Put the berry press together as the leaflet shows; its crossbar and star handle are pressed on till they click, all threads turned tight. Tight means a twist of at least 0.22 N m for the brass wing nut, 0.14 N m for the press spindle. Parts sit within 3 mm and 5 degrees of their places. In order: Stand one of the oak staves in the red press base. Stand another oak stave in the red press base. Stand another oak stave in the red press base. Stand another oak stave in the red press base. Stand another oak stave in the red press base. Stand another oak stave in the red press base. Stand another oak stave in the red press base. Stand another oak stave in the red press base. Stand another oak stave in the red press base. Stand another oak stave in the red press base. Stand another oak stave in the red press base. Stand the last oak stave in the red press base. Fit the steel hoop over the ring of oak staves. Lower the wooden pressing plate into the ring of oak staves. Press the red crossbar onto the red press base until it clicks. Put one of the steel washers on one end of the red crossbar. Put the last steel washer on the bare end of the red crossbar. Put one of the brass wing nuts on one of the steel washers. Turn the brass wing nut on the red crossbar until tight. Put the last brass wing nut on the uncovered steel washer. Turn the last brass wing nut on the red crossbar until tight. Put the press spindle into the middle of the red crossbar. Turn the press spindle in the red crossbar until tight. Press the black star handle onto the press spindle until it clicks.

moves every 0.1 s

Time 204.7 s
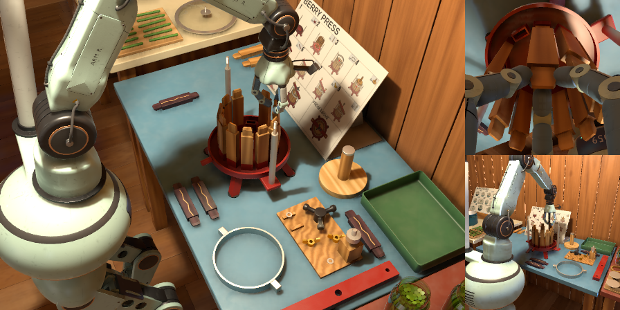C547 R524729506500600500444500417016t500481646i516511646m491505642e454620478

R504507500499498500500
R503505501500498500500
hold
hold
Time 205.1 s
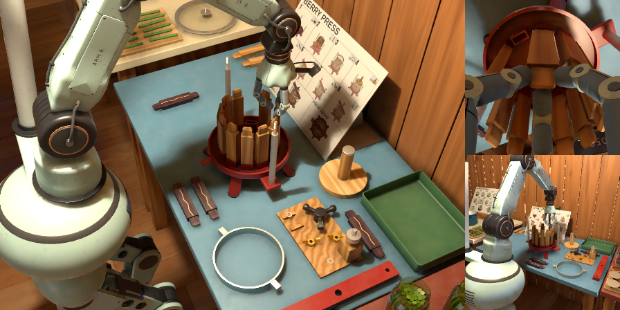C547 R525731506500600500445500416016t500481646i516511646m491505642e456621479

R503507500499498500500t500505498i494493497
R506513500499497500500t500502499i498497499
R505510500t500499500i501500500m499501500
R501503500500499500500t500497500i503501500m497502500
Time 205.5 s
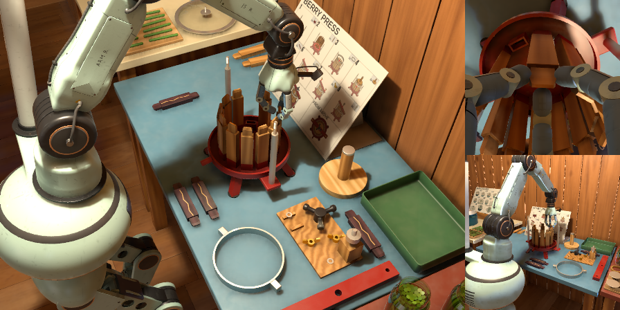C547 R526734506500600499448499415018t500479646i517512646m491505642e458623480

R499500500t500497500i503501500
hold
Rm497502501
Ri502500500m494504503
R500497500t500496500i505502500m489506503
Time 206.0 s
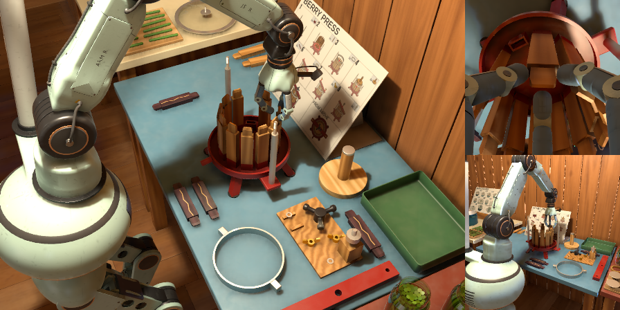C547 R526734506500600499448499414025t500477646i519512646m487507643e458623480

R500482500t500495500m490506503
R500466500m492504502
R500454500
R500449500i501500500m498501501
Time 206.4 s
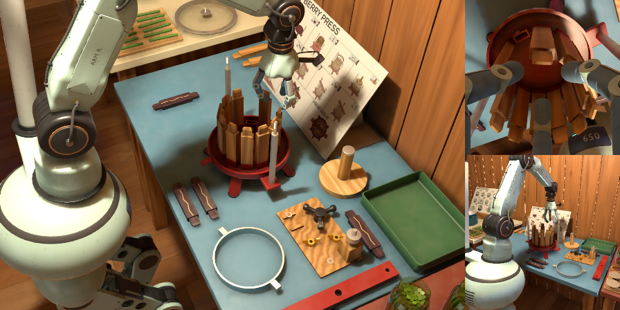C547 R526721506500600499448499415039t500472646i524514646m477513646e453619478

R500452500501500500500
R500460500
R500477499
R500493500
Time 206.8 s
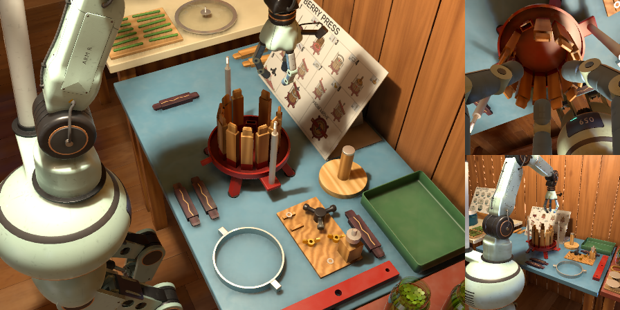C547 R526704506501600500448500415040t500472646i524514646m476513647e448616476

hold
hold
hold
B500505500
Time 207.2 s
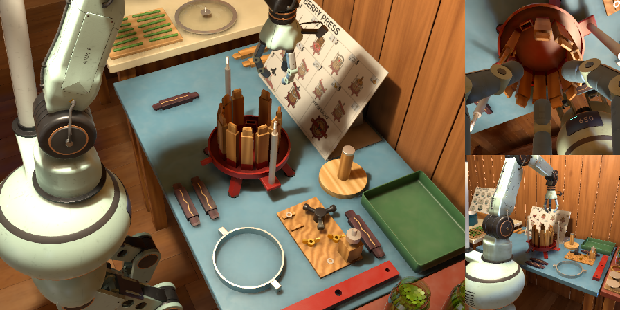C547 R526704506500600500448500415040t500472646i524514646m476513647e448616476

B500512500
B500520500
R499500502 B500526500
B501529500
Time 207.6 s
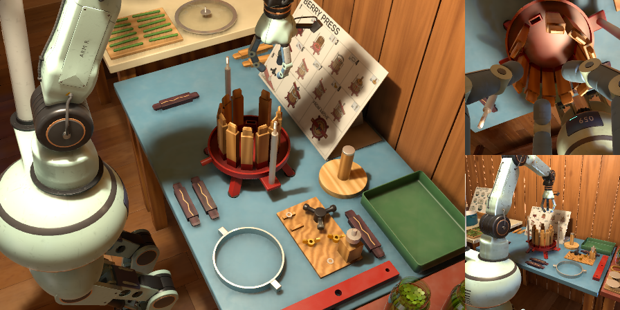C547 R523704513500600500448500415040t500472646i524514646m476513647e444616483

B501529500
B500527500
B500521500
B500513500
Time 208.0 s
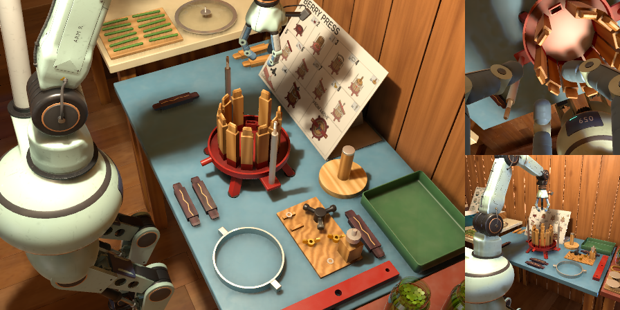C547 R518704525500600500448500415040t500472646i524514646m476513647e440616493

hold
hold
hold
hold
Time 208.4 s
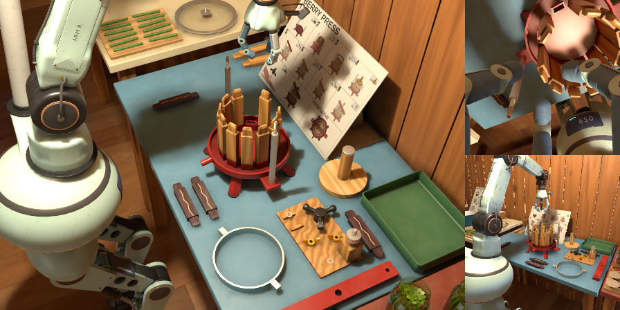C547 R518704525500600500448500415040t500472646i524514646m476513647e439616494

hold
hold
hold
R498498512500499500500
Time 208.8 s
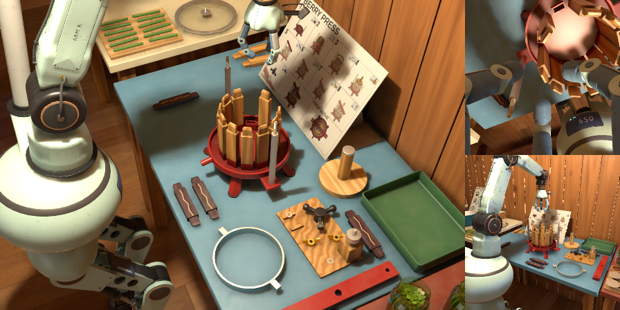C547 R517704525500600500448500415040t500472646i524514646m476513647e439616494

R496498525500497500500
R496512535500496500500
R495528541500495500500
R494535544500495500500
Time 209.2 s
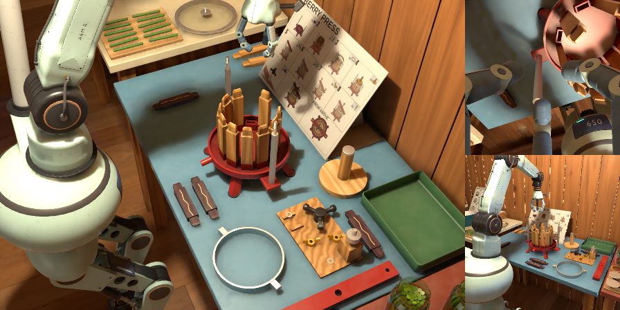C547 R515710539500600499453499412040t500472646i524514646m476513647e442619500

R494535544501495500500
R494535544501495500500
R494536544501495500500
R495535543501494500500
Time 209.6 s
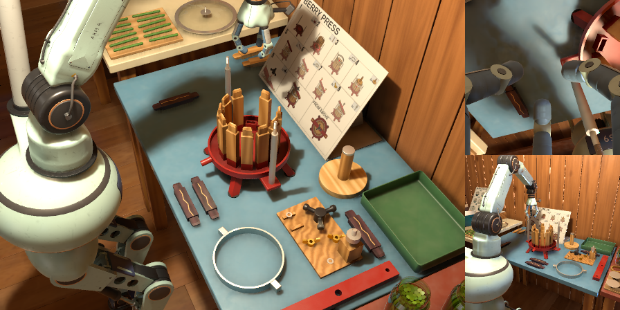C547 R512725559500600499460499408040t500472646i524514646m476513647e449626511

R495536544501494500500
R494535543501495500500
R494536544501495499500
R495535543501495499500
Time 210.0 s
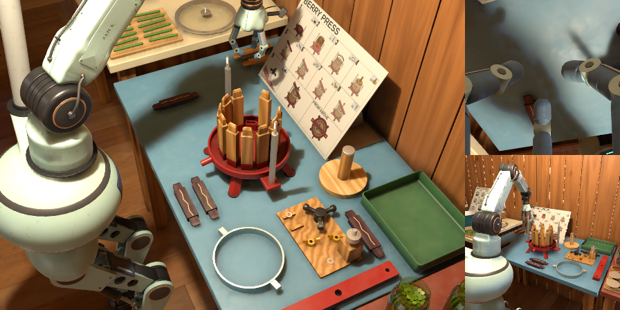C547 R510741578500600499468499405040t500472646i524514646m476513647e454638524

R494535544501495500500
R494536544501495500500
R494536544501495500500
R495535544501495500500
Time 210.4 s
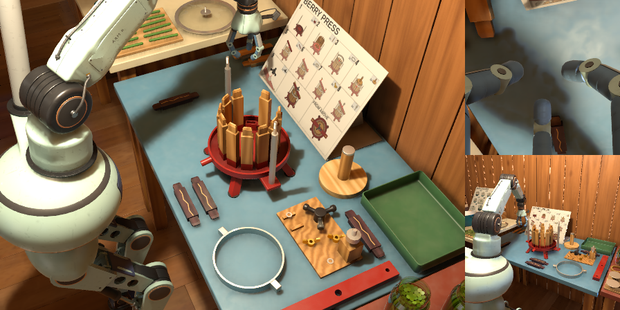C547 R507757597499600499475499403040t500472646i524514646m476513647e457654538

R495534543501495499500
R495532538501495499500
R496529531501496500500
R499518517
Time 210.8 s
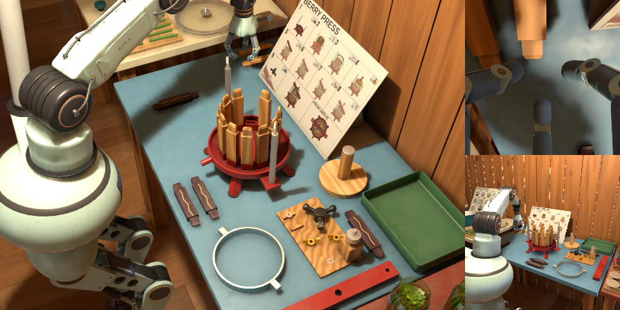C547 R504769612500600499482499402040t500472646i524514646m476513647e458674548

R500506506
hold
hold
hold
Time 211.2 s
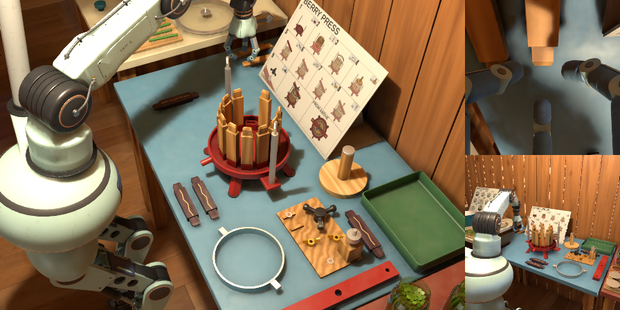C547 R504772615500600500483500402040t500472646i524514646m476513647e457677549

hold
R501499500
hold
R501500500
hold
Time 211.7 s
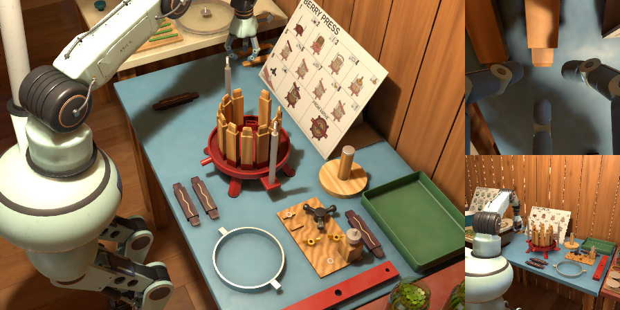C547 R505772615500600500483500402040t500472646i524514646m476513647e458677549

hold
hold
R500512500
R501524500
R501524500
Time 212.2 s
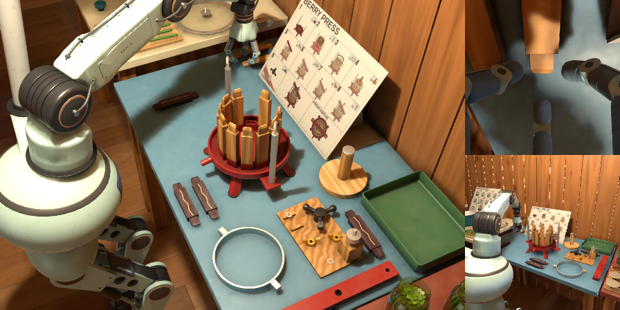C547 R505776615500600500483500402040t500472646i524514646m476513647e458680550

R501516500
R500508500
R500503500
hold
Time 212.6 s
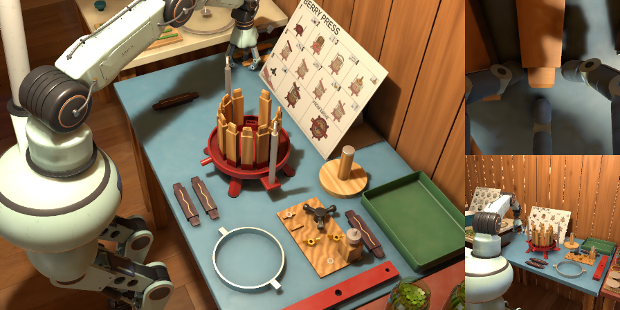C547 R505782615500600500483500402040t500472646i524514646m476514647e458683550

hold
Rt500511500i490494500m509495500
hold
Rt500503500i498499499m502499499
Rt500502499i495497498m506497498
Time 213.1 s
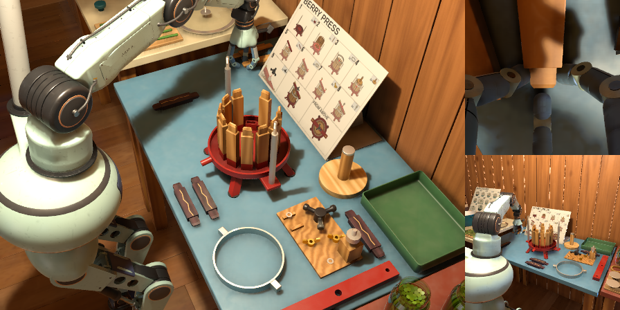C547 R505782615500600500483500402026t500479646i519511646m482510646e458683550

Rt500505497i492495495m508496495
Ri491494496m509495496
R500494500t500506498m507496497
R500482500t500506498
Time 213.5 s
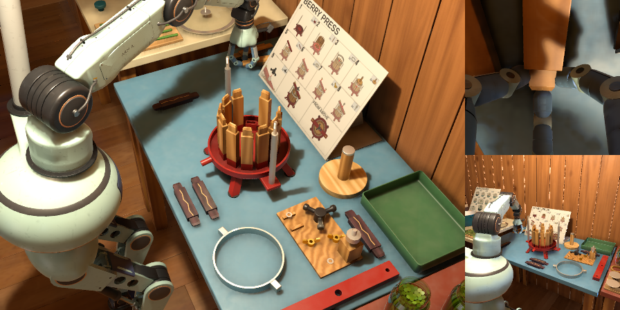C547 R505780615500600500483500402018t500480646i516511645m490506643e458683550

R500472500i494493497
R500466500m501499500
R499465500t500504499i498495499m498501502
R499465500i498494499
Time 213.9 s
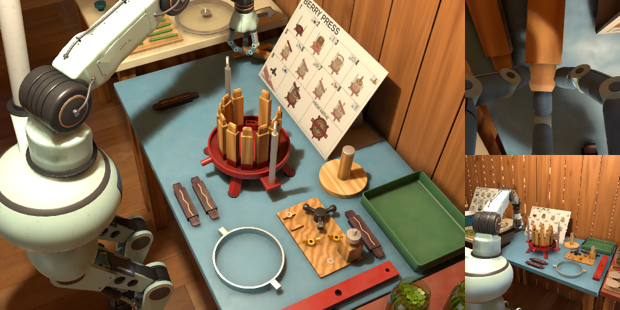C547 R505765615500600501483500402018t500480646i516511646m490506644e457674548

R500466500m499501501
R500469499t500504498
R500473499
R500476500i495494497m501499499
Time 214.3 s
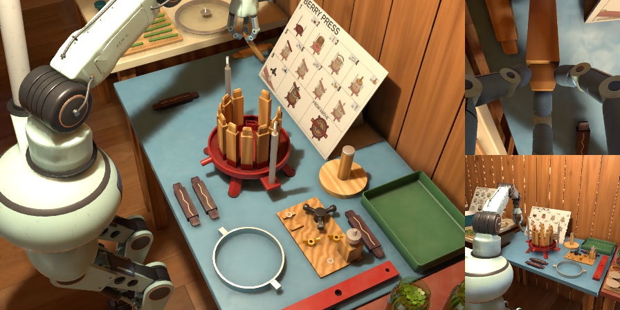C547 R505752615500600500483500402019t500480646i517510646m489507644e456667547

R500478500t500505498i494493497m502499499
R500479500t500506498i493493496m503498498
R500484500
R500492500t500507497i493492496m502498499
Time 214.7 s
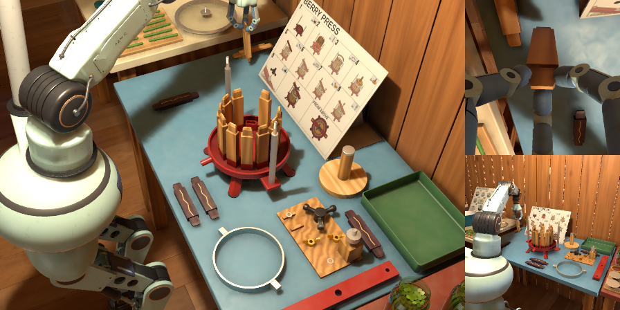C547 R505744615500600500483500402017t500480646i516510646m492505642e455664546

hold
hold
hold
hold
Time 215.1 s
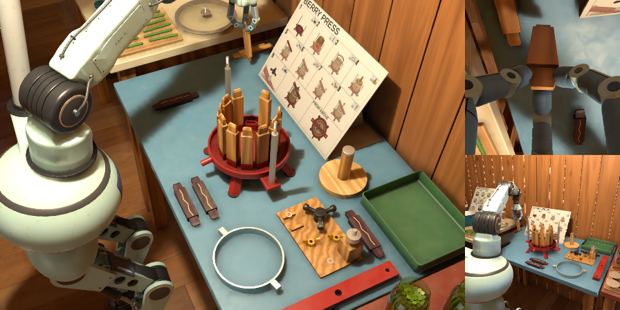C547 R505744615500600500483500402015t500481646i515510646m492504642e455664546

hold
hold
hold
R502491487500499500500t500507497i494491496m501500499
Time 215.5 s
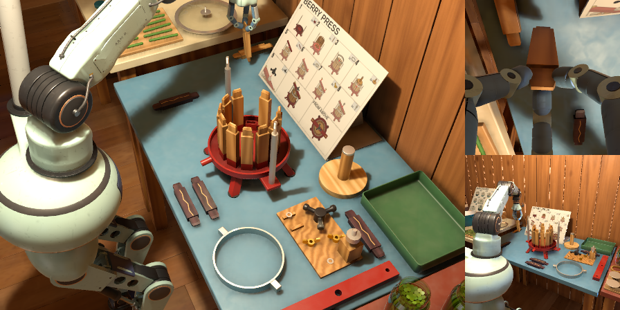C547 R505744615500600500483500401014t500481645i515510646m492504642e455664546

R505482473t500508497m502499499
R508480459500499499500
R510483452
R511484449499498500500
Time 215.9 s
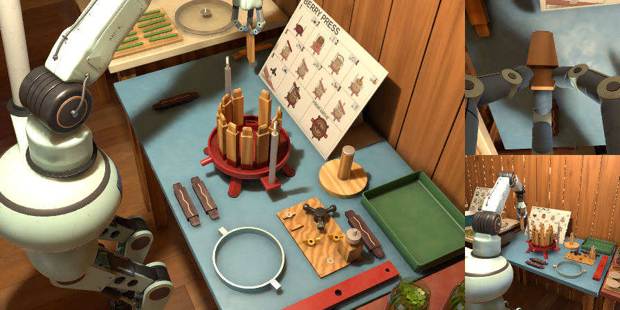C547 R509736596501600501484501401013t500482645i515509646m494503641e454648535

R512484448499498501500
R512484447
R512484448500499500500
R512485448499498500500i493490495
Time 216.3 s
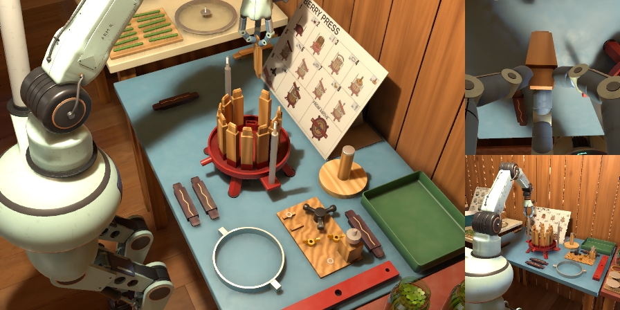C547 R515729573500600501487501401013t500481646i515510646m494503641e453635520

R512485449499498500500
R512484449
R511484449499499500500
R511485448499498500500
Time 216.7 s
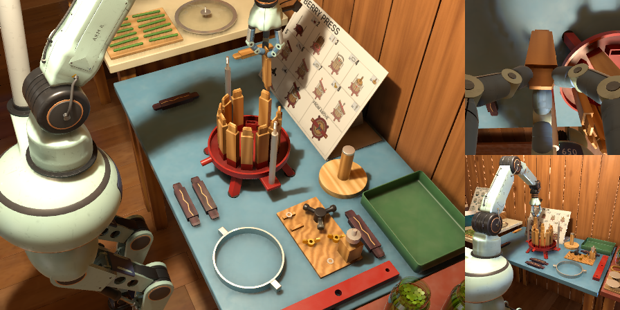C547 R520722550501600501489501401013t500481646i515509646m494503641e451627508

R512485449
R512485448499499500500
R512488449499498500500
R511501452
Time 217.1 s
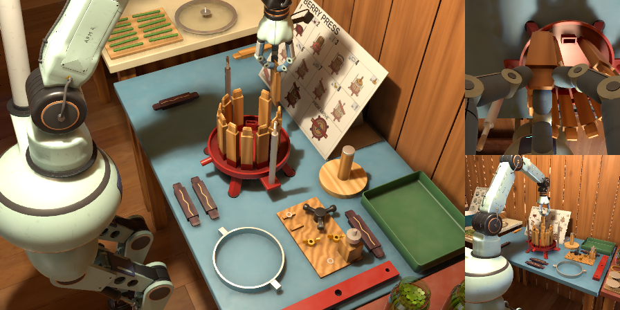C547 R525717530500600501491501400013t500481646i515509646m494503641e449622499

R511515457499499500500
R507523471
R504522485
R501513495
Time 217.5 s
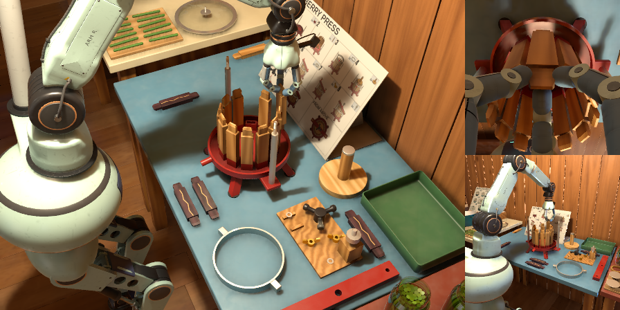C547 R528726516500600500492500400014t500481646i516510646m494503641e452623495

hold
hold
R500500500
hold
R498501500
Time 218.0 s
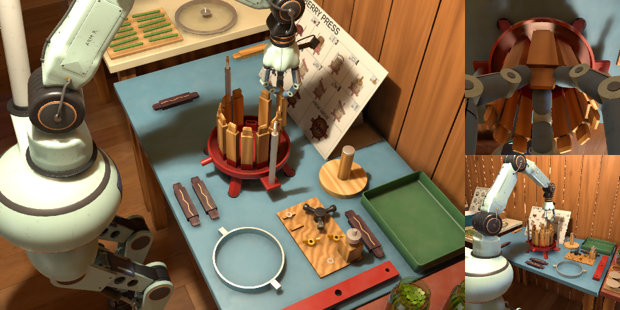C547 R528726516500600500492500400014t500480646i516510646m494503641e452624495

R496501500
R495501499
R493502498
R492502497
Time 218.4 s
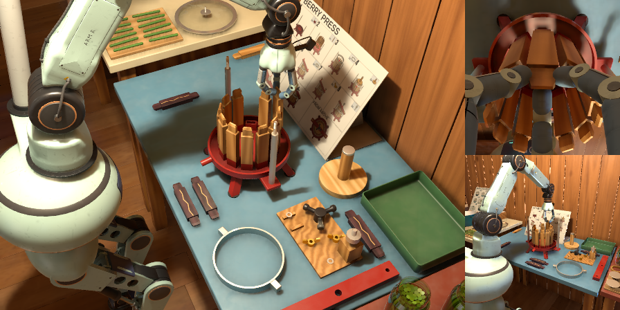C547 R525727516501600500492500400014t500480646i516510646m494503641e451623495

R493502497i493488495
R495501497
R496501498
hold
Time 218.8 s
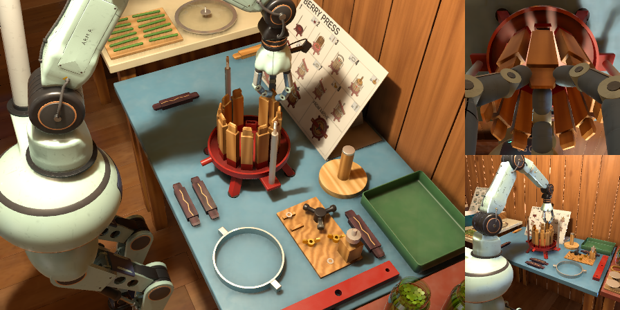C547 R523728515501600500492500400014t500480646i516510646m494503641e449621494

hold
hold
hold
R500500499
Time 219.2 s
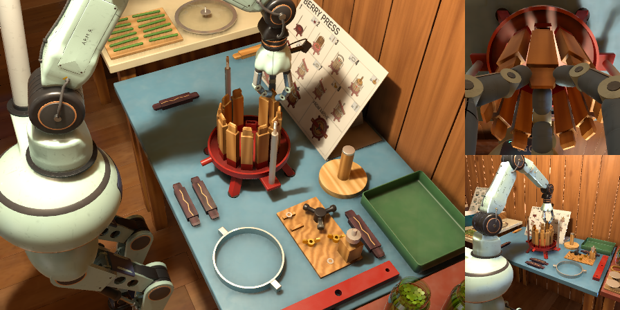C547 R523728515500600500492500400014t500480646i516510646m494503641e449621494

hold
R499501499
R499503500
R500505500
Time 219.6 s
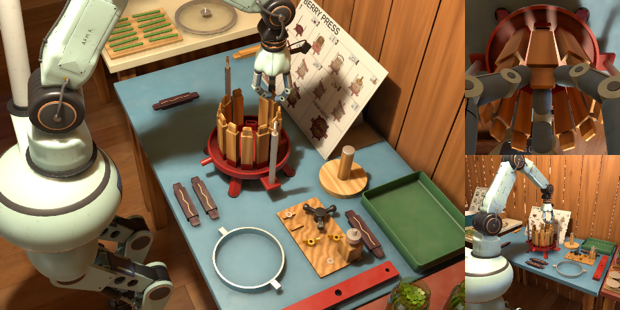C547 R523728514500600500492500400014t500480646i516510646m494503641e449621494

R501506501500499500500
R502507501
hold
R501501500
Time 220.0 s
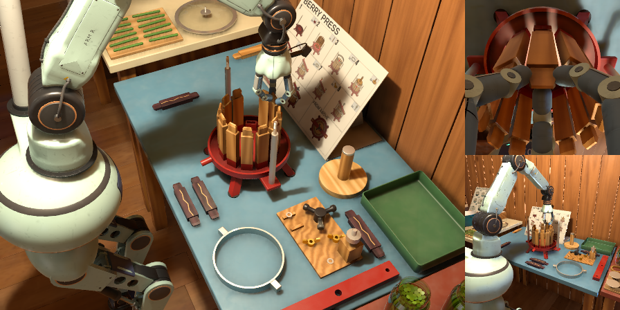C547 R523731515500600500493500400014t500480646i516510646m494503641e451622495

hold
hold
R502508501t499506498i494493496
R503514502500499500500t500502499i498497499
R503510501t500499500i501500500m499501500
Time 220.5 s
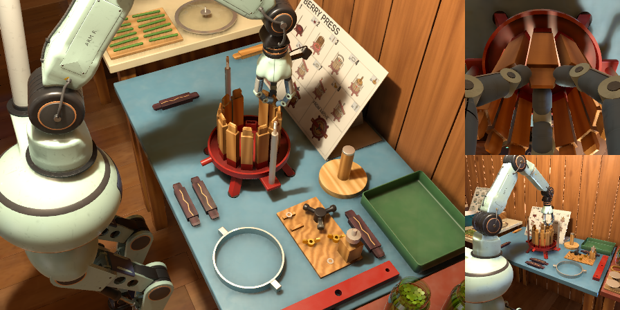C547 R524734515500600500494500400015t500480646i516510646m494503641e453624495

R501503500t500497500i503501500m497502500
Rt500496500i504502500m496502501
hold
Rt500499500i502501500m495503501
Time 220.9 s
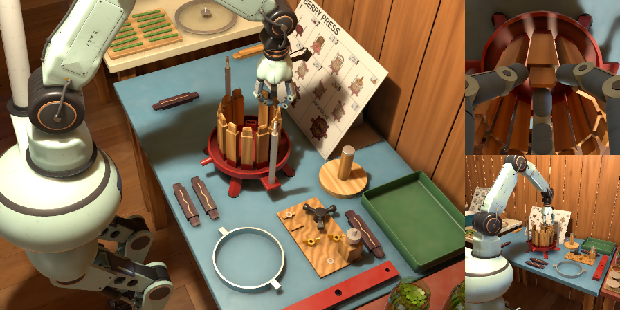C547 R524735515500600500494500400022t500476646i520512646m491505642e453624495

Ri501500500m492505503
R500497500t500497500i504501500m488507504
R500481501t500496500m489507503
R499467505m492505502
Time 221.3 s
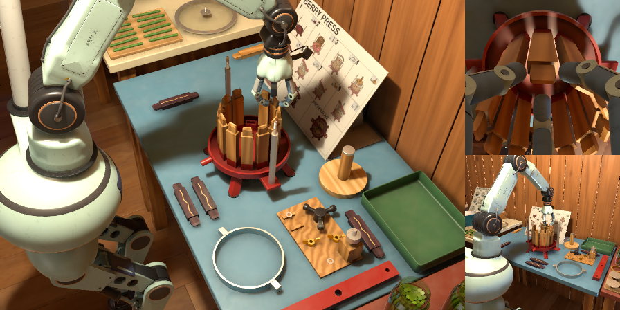C547 R525731515501600500494500400034t500474646i523513646m481511645e452623495

R494474521m495503501
R490489537
R489506545
R489518547
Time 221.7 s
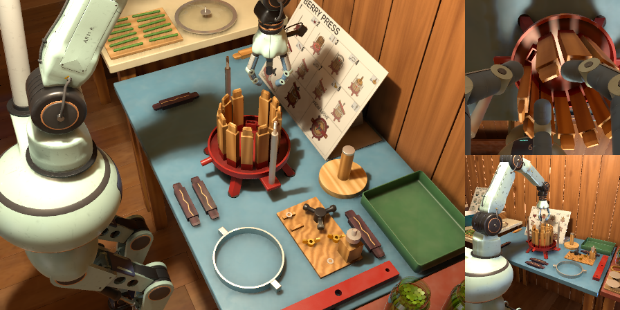C547 R521725529501600499494499400039t500472646i524514646m476514646e449622499

R489522547
R489522546
R489522547
R488523547
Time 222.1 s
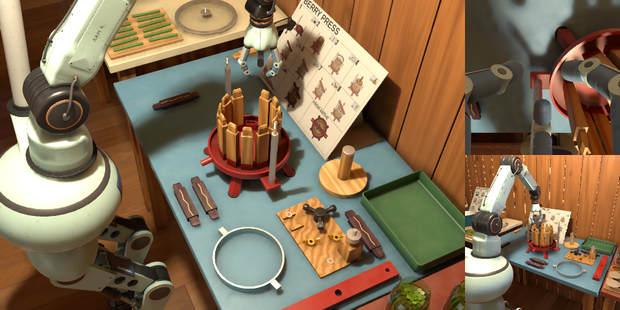C547 R516734547500600499494499400040t500472646i524514646m476514646e452628509

R489522546
R489522546501499500500
R488522547
R488522547
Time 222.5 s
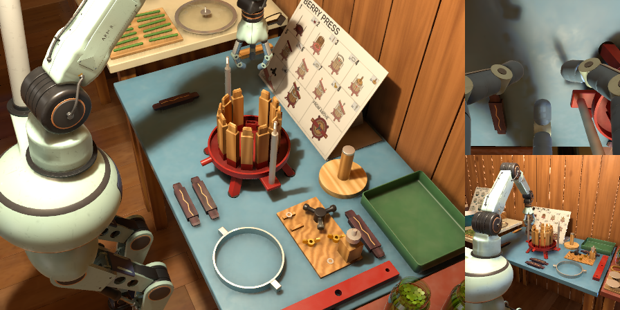C547 R510745570500600499495499400040t500472646i524514646m476514646e455636521

R489522547
R489522546
R488522547501500500500
R489522546
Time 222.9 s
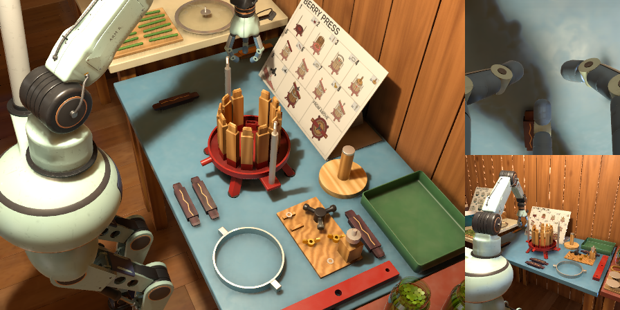C547 R505755591500600499495499400040t500472646i524514646m476514646e456648534

R489522546
R488523547
R489522547
R489522545
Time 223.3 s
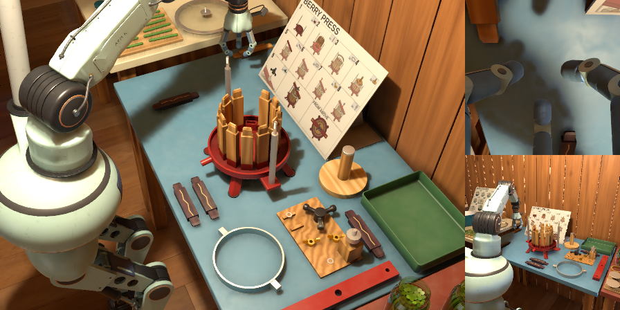C547 R500765612500600499495499400040t500472646i524514646m476514646e455665547

R490522541
R492519534
R496511519
R499504506
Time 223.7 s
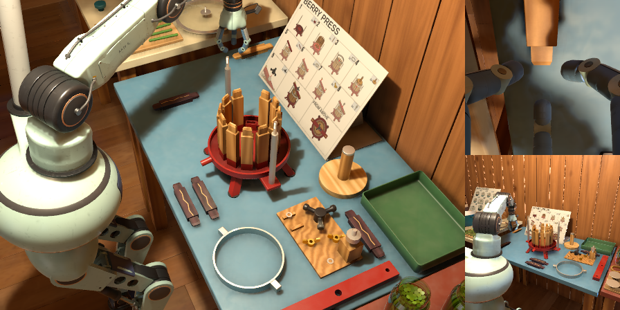C547 R496772626500600499495499400040t500472646i524513646m476514646e452684555

hold
hold
R500512500
R500524500
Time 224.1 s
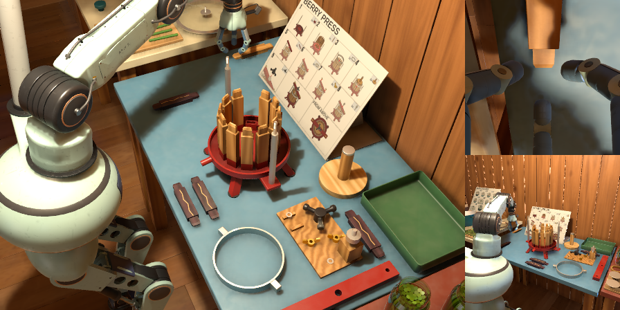C547 R496773626500600500495500400040t500472646i524513646m476514646e453685555

R500524499
R501516500
R500509500
R500502500
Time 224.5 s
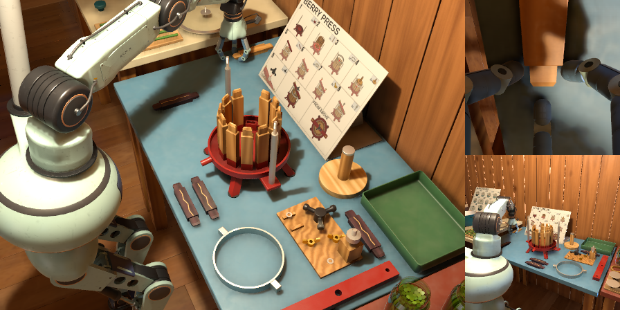C547 R496782626500600500495500400039t500472646i524513646m476514646e453690556

Ri500501500
Rm499501501
Rt500505500i495498500m504498500
Rt500502500i499500500m501500500
Rt500504498i495497498m505497498
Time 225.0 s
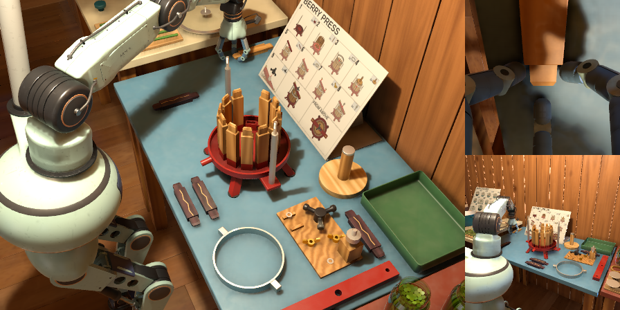C547 R496782626500600500495500400035t500475646i522513646m478513646e453690556

Rt500507497i491494496m510494496
R500499500
R500488500t500505499i493496498m507496498
R500477500t500504499
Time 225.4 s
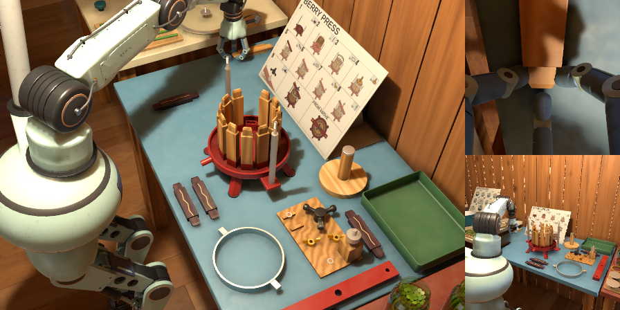C547 R496780626500600500495500400022t500479644i516510644m487508643e453688555

R500469500t500504499
R500465500t500505499i496495498m501499500
R500464500m501499500
R499465499t500505499i496494498
